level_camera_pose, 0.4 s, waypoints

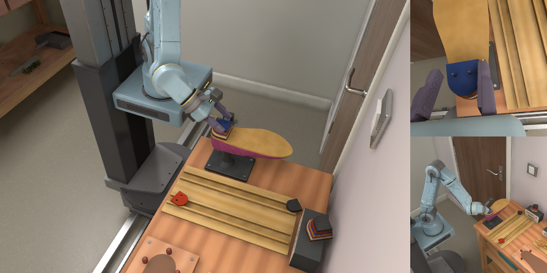R 45 648 675, 71 64 -28, -37 0 -93, 48. Base. Camera 1635, 0 71 70, 100 -1 0
R511662419571564472463500407048 B500500500

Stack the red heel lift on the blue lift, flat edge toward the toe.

R511656417566572479470500405048
